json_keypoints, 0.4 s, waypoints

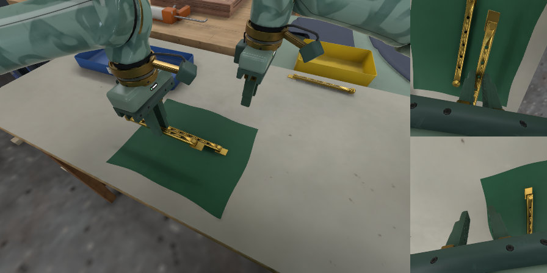R 534 -138 84, 1 1 -100, -85 52 0, 33. L 470 68 65, -4 -8 -100, -86 51 -1, 13. Base. Head -5 52. Camera 211 -7 354, 61 -5 -79, -9 -100 0
{"right": {"points": [532.9, -138.6, 203.5, 556.4, -151.7, 83.6, 511.1, -123.8, 83.5]}, "left": {"points": [474.9, 77.7, 184.6, 456.1, 76.5, 65.0, 484.7, 59.4, 65.3]}, "base": [0.0, 0.0, 0.000], "head": [-0.086, 0.907]}

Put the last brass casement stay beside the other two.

{"right": {"points": [567.4, -231.7, 211.5, 592.5, -247.5, 91.7, 543.7, -216.7, 91.3]}, "left": {"points": [459.0, 34.9, 153.0, 445.8, 30.0, 33.4, 463.0, 19.9, 33.6]}}
